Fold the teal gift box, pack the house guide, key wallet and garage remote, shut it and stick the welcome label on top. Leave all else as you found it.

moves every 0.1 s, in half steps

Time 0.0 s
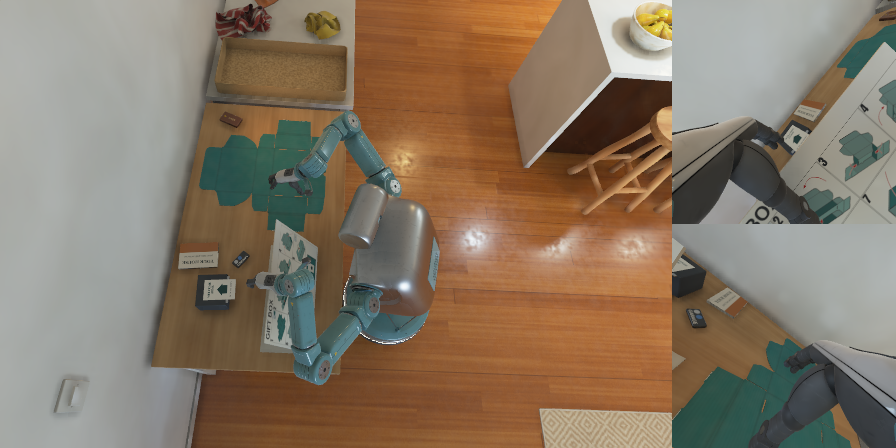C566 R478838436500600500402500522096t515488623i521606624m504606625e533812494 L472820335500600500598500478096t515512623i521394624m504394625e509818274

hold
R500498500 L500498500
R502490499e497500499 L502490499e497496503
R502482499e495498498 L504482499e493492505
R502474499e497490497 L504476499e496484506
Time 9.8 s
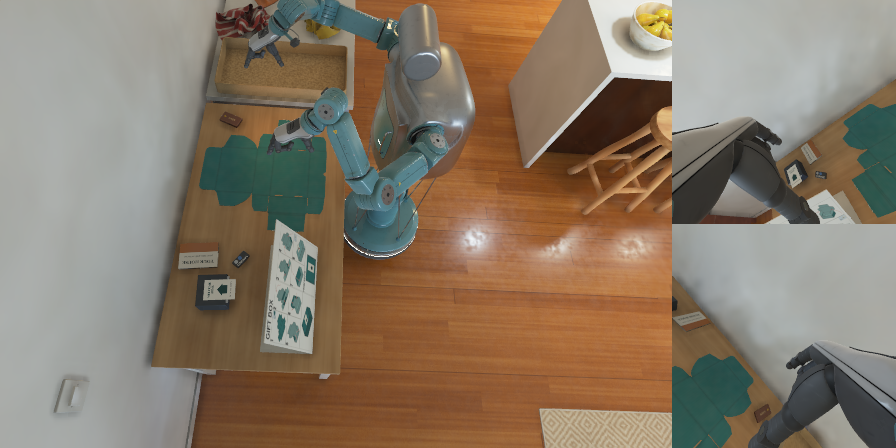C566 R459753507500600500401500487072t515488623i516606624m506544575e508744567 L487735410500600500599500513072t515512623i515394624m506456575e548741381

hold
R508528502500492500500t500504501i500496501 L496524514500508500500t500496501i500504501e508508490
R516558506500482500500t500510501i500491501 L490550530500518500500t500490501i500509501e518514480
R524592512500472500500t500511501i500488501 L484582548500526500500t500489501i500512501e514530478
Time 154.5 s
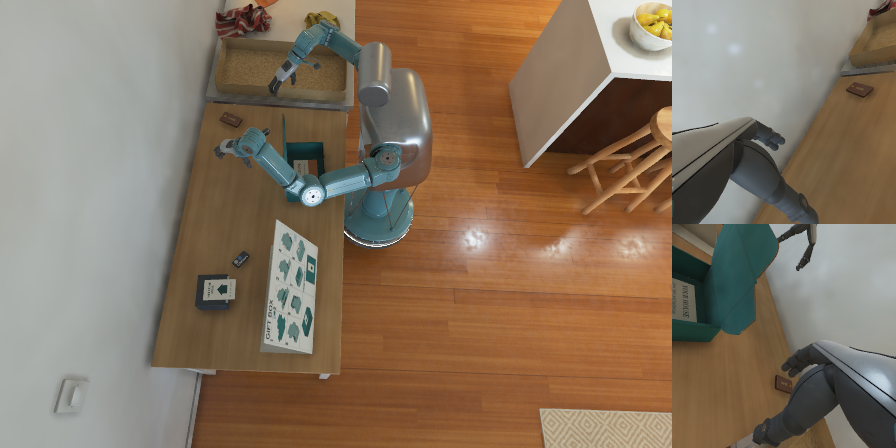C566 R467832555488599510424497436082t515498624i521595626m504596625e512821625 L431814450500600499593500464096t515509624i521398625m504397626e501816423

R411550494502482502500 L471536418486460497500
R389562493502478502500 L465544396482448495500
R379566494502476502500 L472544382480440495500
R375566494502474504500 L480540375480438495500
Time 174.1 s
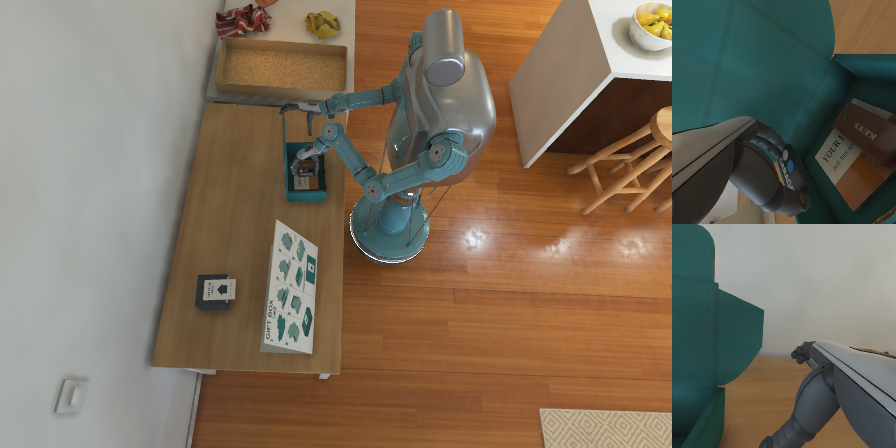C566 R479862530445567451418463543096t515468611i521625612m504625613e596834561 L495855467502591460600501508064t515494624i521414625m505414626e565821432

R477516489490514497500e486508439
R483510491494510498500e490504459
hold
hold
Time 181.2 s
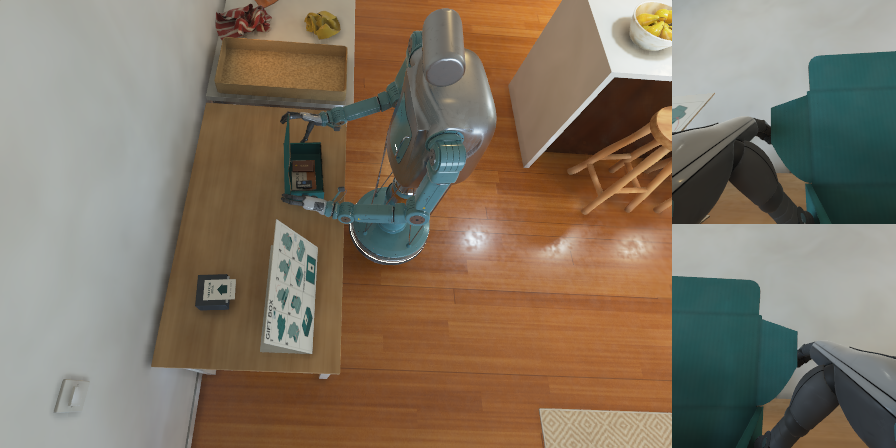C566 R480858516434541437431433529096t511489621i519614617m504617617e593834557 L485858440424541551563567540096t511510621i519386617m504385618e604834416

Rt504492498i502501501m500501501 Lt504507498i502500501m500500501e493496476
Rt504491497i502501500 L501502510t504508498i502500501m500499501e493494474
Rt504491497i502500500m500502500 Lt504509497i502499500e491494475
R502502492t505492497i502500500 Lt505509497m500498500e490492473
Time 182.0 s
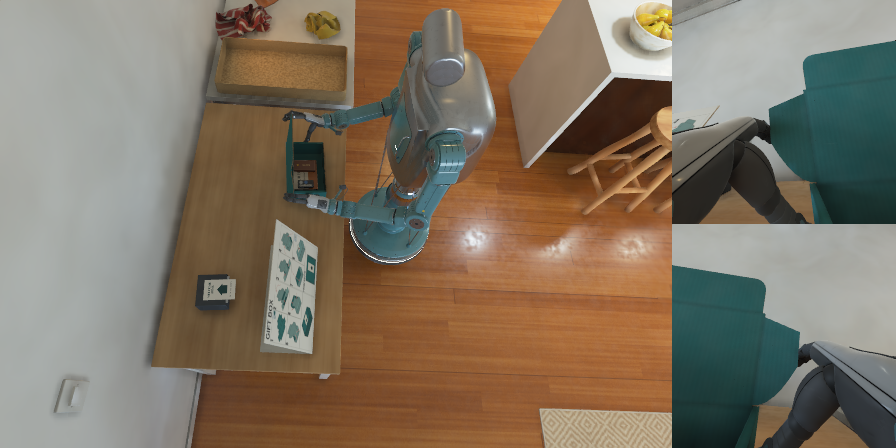C566 R482857516425540447440426530096t510479617i517620615m504619617e597835551 L488857439417539540554574539096t510520618i517380616m504382618e604833410

Rt504500500i503500500m500501500e511500485
Rt504504502i503496502m500499500e497500516 Lt505503498
Ri503495503e491498525 Lt505503498i504504502
Rt504505503i503495503m500498501e492498527 Lt506503498
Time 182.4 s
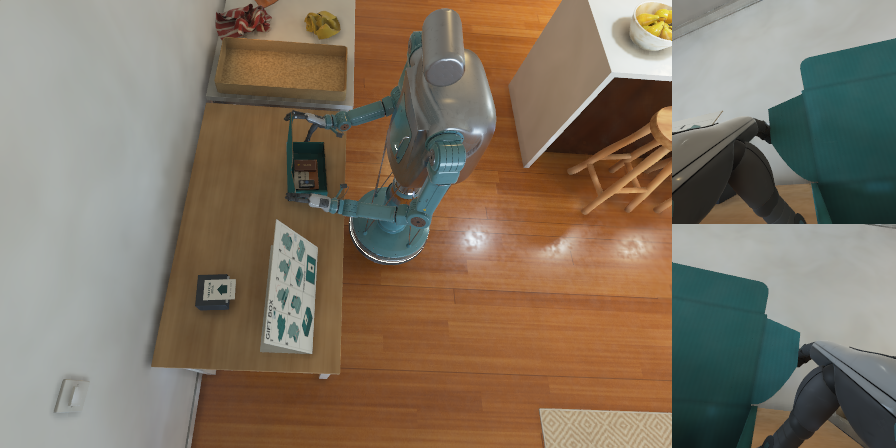C566 R482857517423539449442424530096t511480618i517619616m504618617e598835552 L488856439416539538552576539096t512523616i517381616m504382618e606834413

Rt504506503i503495503e490496527 Lt507503499i505504503
Re488496529 Lt507502499
Rt505502501e486494531 Lt508502500i506505503
Rt506500500i503499501e484494531 Lt507501500i507505502
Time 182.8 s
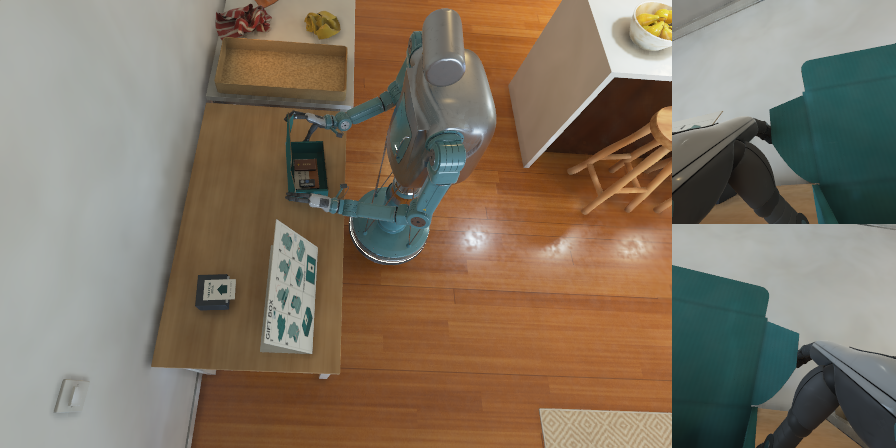C566 R482857517423539450442424530096t508484619i517616617m504617618e595834560 L488857439416539538552576539096t515525616i519382617m504382618e606834413

Rt507497499e480492531 Lt506500500i507505502
Rt507496499i504500500m500501500e478490533
R501500490502500500500t507498500e476490531 L501500512498500500500t503499501i504503502m500501501
R513498485512510507500t507505502i503496502m500498500e500502498 L509498518486490507500t500495503i501500500
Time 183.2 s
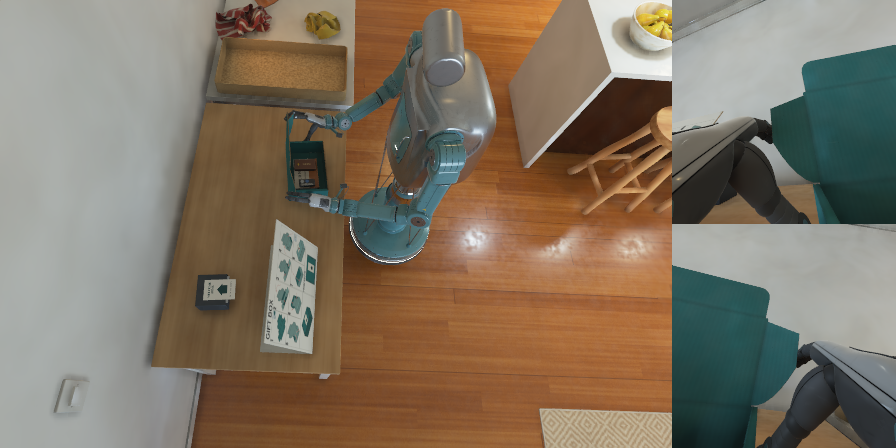C566 R482856517422539451443423529096t509483619i518617617m504618618e591832567 L488856440415538536551577539096t516525616i521384618m504383619e606834413

R525494481525522521500t506511504i503492504m500496501 L519494523469480514500t500489504i500505502m500504501
R529492474532516528500t506519505i502487505m500493502 L524492529461484520500t500481506i500511504m500507502
R525492475532500530500t505517504i502489504 L522492529461500524500t501479506i500514505m500508502
R515494475526464529500t504512502i502493502m500496501 L512496527471536524500t502484504
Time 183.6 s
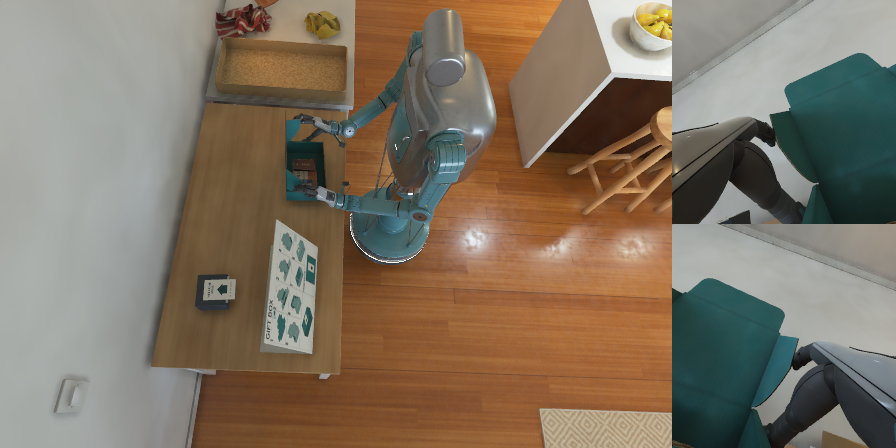C566 R488855513413531463461409514092t510501623i519604622m504611620e593833564 L493855444408531523536591520096t512504623i519396622m504390621e608835419

R505496476517428521500t504508501i501495501m500497501 L501498524481572519500t502489502i501506502m500504501
R497498478514410505500t505507502i501491504m500492504 L493500520484592503500t504489502i501508504m500507503
R491502476517406489500t507500501i501496503m500495503 L487502521485594485500t507496502i502504503m500504503
R488504471525424475500t509496501i502500502m500498502 L485504525480576471500t509501501i502500501m500501501
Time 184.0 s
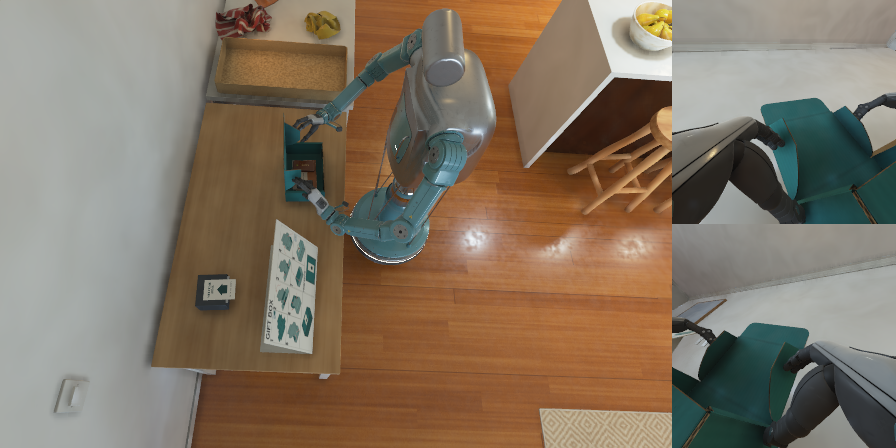C566 R487855509449538423465409478086t505500623i519598625m504604623e570821581 L492855449437538568538591485088t504502623i520402625m504396624e588824394

R486504467532450466500i502500501m500496502 L482504529474552463500t510506501i502495500m500498501
R486508463538478466500t509493501i501500501m500499502 L482508533468522462500t509514497i501488496m500493498
R486512463540500472500t510496501i501501500m500495501 L482514533462498464500t510508500i501498499m500503501
R488516467541520482500t511492500i501505499m500502501 L486518529460480472500t512503501i500499500m501502502
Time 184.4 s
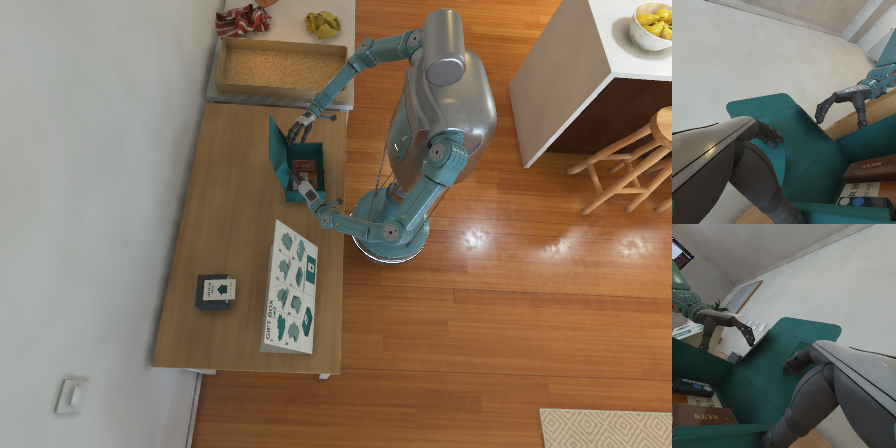C566 R484857504468568434451428451093t505493623i521600625m504600625e558809587 L488857453458568560556572459096t506514621i521395623m504395624e577812384

R490516473539532490500t514496501i500502500m500500501 L487514519463468482500t513506499i500494498m501495500
R493514478532530492500t515493499i500506498m500508500 L491514515469470486500t514511496i500490495m500488496
R493512484524524491500t517490497i500509496m500514496 L491514511479476487500t515512494m499488494
R495508488512516491500t515486493i500512494m499517493 L492508508489484491500t513508495m499490494
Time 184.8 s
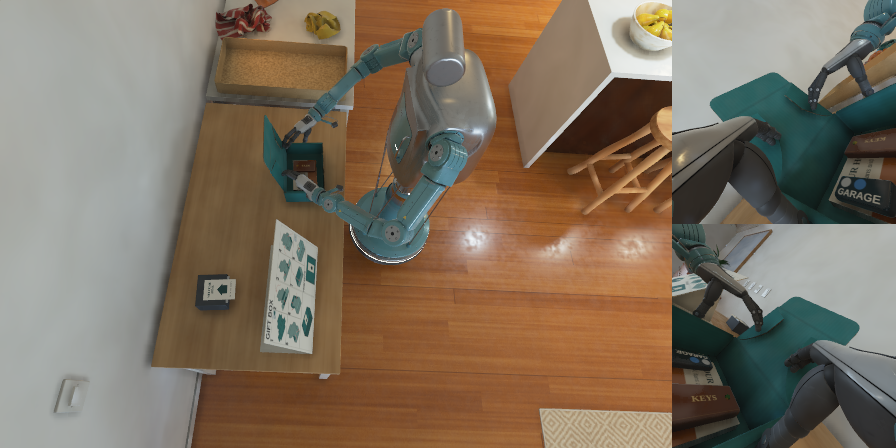C566 R482860502462582458437443446096t513480620i521609622m505609624e564814585 L486860454455582536570557457096t514527616i521386619m505385620e578814384

R500504492502506496500t515489492m499515492 Lt511503497m499492496
R506494498484492507500t513494494m499512493 L508496502514506507500t504500499m499497499
R514488503467480518500t503498498m499503498 L518490499531520522500t500496502m499501501
R519484511451474523500t497506504m500497501 L524486491544528530500t500495503
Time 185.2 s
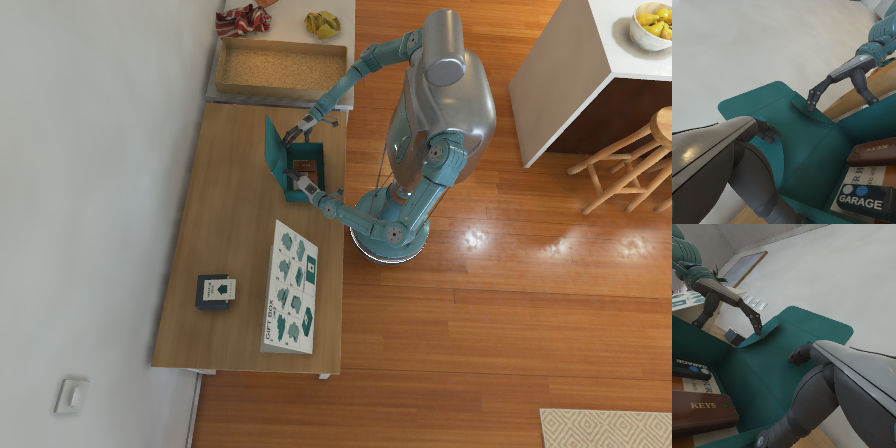C566 R484858502460572443448431450096t519470613i521615619m504620617e564814586 L487858454451571551559569459096t513526615i521385619m504383619e581815385

R519482519439472524500t496507505i500498500 L523484483554530533500t502494503i500502500m500501500
R517484523441486525500t498510505i500493502m500494502 L521486479554514535500t503496502
R517488523450510531500t500517507i500489503m500493502 L521488479546488537500t502498501i500499499
R515488525462540530500t501514506i500493502m500496501 L521490477534458534500t500502499i500494497m500496498
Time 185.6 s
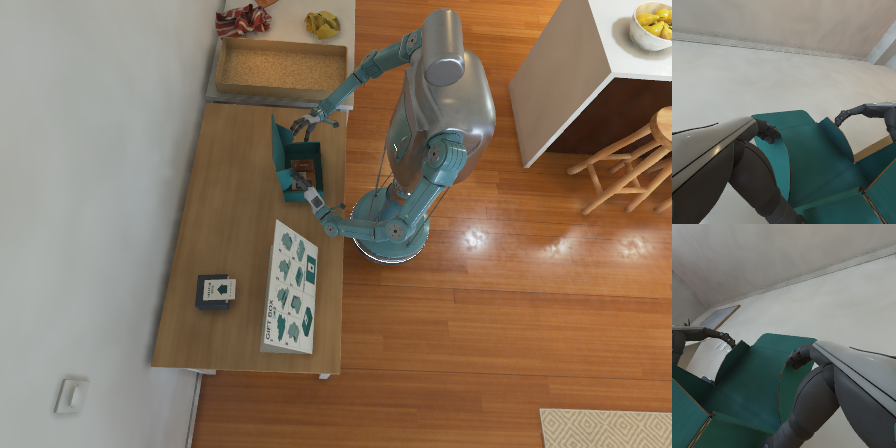C566 R487854508450536421467408479096t510478617i521606621m504612620e565818581 L491854450438535570536592485096t511523617i521385618m504383619e583822392

R510490529475568523500t503506502i500504498m500502499 L516492471521432525500i500496498m500498499
R508486538487562511500t505495498i500513495m500508497 L512496463511438509500t504493504i500505503m500506504
R511480545496534500500t503491496i500511496m500506499 L508500457504468496500t504487507i500512507m500512507
R508458538503514488500t501502502i500499502m500496504 L506502464503490480500m500512506
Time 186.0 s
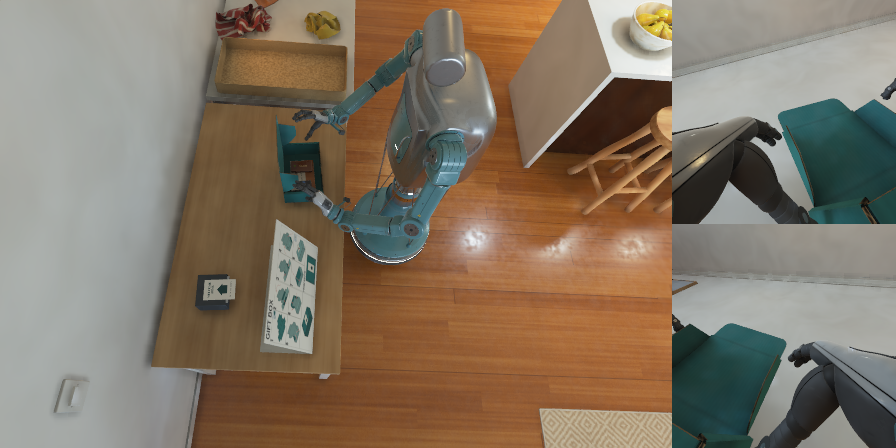C566 R488850517424527441468405497096t515476617i521617617m504618619e581826579 L493852441417528548534594503096t515516621i521390622m504390623e598830401

R507432522507510476500t500511506i500489507m500489507 L509502475506498466500t501493504i500511505m500512504
R513414509510510467500i500488507m500487506 L513500487508500457500t500495502i500504502m500504501
R512416499510508469500t500509504i500487505m500487503 L514498495508500457500t500496501i500502501m500504500
R509422487508504473500t500510502i500487502m500488501 L510500499506500462500t500497501i500503501m500502500
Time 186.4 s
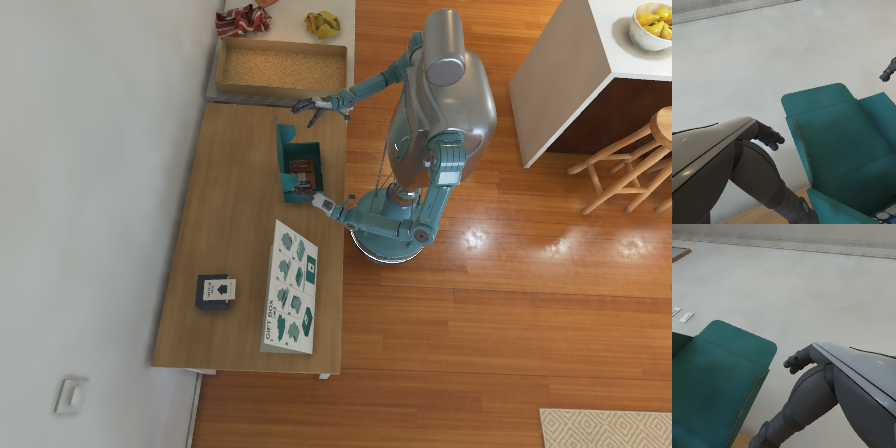C566 R490833518429548448448415493096t515489623i521601625m505602625e596826583 L495853439429549550560580507096t515509624i521397625m504398625e606828394

R507428488508504473500t500511501i500490500m500488500 L508500500506500466500
R505430488510506471500t500510501i500490500m500488500e531544346 L508498500506500464500t500498500
R501422476514510465500t500511500i500489500m500488500e476526361 L510500501507500454500t500498500
R492412462516512457500t500512500i500488500m500488500e416510399 L510502501509500443500t500499500
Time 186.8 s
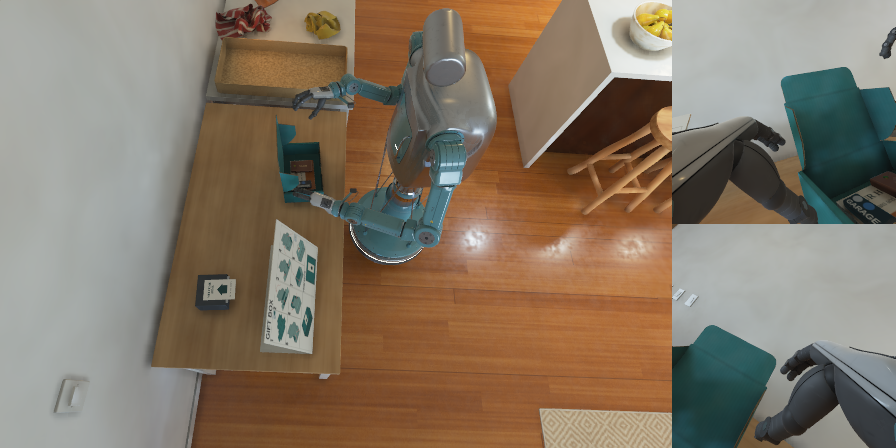C566 R491817514440567456429430490068t515503625i521586626m505586625e601835555 L498854439447566553582557511093t515507624i521399626m504399625e610826392

R479412441515514453500t500511500i500489500m500488500e362490430 L510504501508500437500
R469416416513514453500t500511500i500488500m500488500e325462450 L512502501510500433500
R460432404514514459500t500510500i500495500m500495500e324438462 L508506508510500435500
R454454404512510467500t500509500i500495500m500496500e348426471 L505514516509500441500
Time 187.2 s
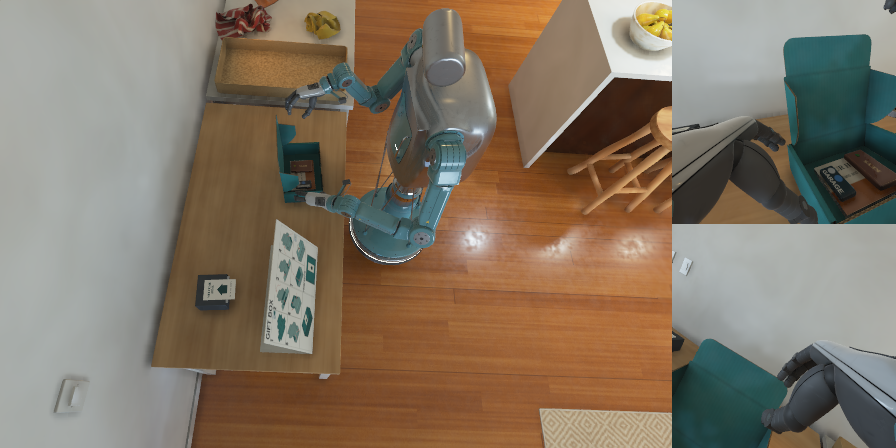C566 R485802496461586468410456492043t515517625i521575626m505574625e568828543 L501855441482579558598512514093t515507624i521400626m504399625e604826391

R455480422509506479500t501502499i500496499m500497499e393436488 L496520526506500460500
R461502444t500499500i500499500m500499500e436456508 L490520533503500478500
R476510469t500501500i500499500e471478514 L491514525
R491508490t501510499i500494500m500497500 L497506510
